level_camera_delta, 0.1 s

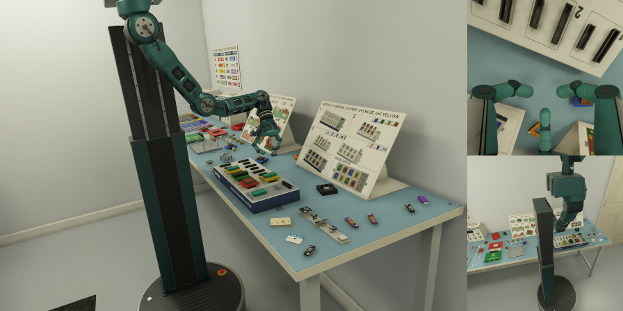R 112 438 1258, 0 100 0, -24 0 97, 41, tips 0 -29 137, 25 14 136, -25 14 136. Base. Camera 509, -4 32 95, 99 11 0

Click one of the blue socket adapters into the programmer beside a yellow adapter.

R500500500500500500501t500500500i500500500m500500500 B498500501
